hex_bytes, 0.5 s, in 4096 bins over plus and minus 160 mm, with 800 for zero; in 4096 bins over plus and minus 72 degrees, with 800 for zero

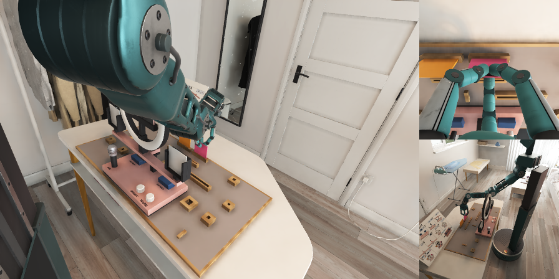R 23 504 819, 0 100 0, 31 0 -95, 3, tips 0 -9 153, 7 4 153, -11 6 153. Base. Camera 595, 6 51 86, 99 -11 0

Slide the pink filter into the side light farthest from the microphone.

8007FC74B800800800FFF80084B7D97A97D47C285B7CC7CD800800800
